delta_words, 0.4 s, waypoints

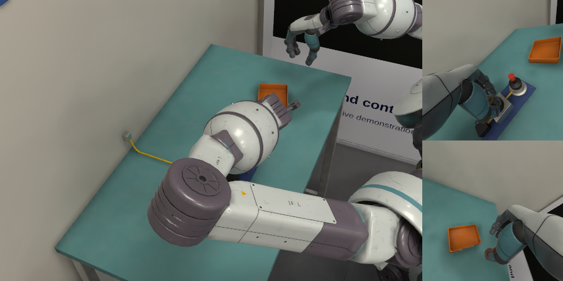R 236 948 1235, 0 100 0, -65 0 76, 41, tips 22 28 153, 30 88 155, 6 89 154. L 40 1046 947, 2 100 1, 69 -1 -73, 31, tips 21 -33 153, 30 -84 154, 6 -84 154. Camera 1133, -4 73 68, 100 5 0

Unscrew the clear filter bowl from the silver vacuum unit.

R left 1 down 1 tipaway 0 open 1t500500501i500500500m500499499 L left 5 away 3 tipnear 1 ccw 49 close 14t503472491i499516495m501508497
